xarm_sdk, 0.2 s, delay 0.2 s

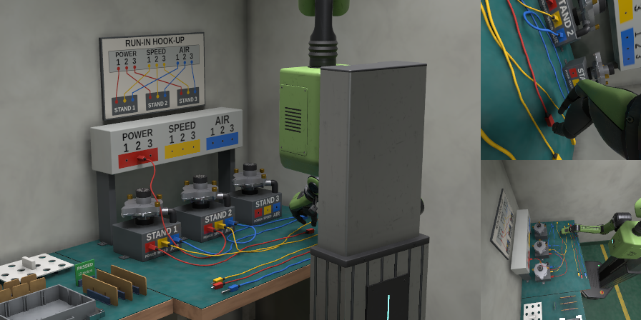R 482 -351 39, 17 -55 -82, 96 29 0, 10, tips 15 29 124, 15 64 125, 7 43 74, -10 40 66. Base. Camera -1223 1184 733, 78 -58 -21, -60 -80 -1
arm.set_servo_cartesian([482.0, -351.1, 39.4, 179.8, 35.0, 106.9])
arm.set_gripper_position(86)
arm.move_thumb(15.1, 29.1, 124.1)
arm.move_index(15.5, 64.3, 124.9)
arm.move_middle(6.6, 43.4, 73.8)
arm.move_ring(-9.7, 40.3, 65.8)
base.move(0.0, 0.0, 0.0)

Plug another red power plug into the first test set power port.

arm.set_servo_cartesian([484.5, -354.3, 14.9, 180.3, 33.9, 106.9])
arm.set_gripper_position(89)
arm.move_thumb(15.5, 28.3, 124.5)
arm.move_index(15.4, 64.4, 124.9)
arm.move_middle(6.5, 43.6, 73.0)
arm.move_ring(-9.7, 39.9, 65.8)
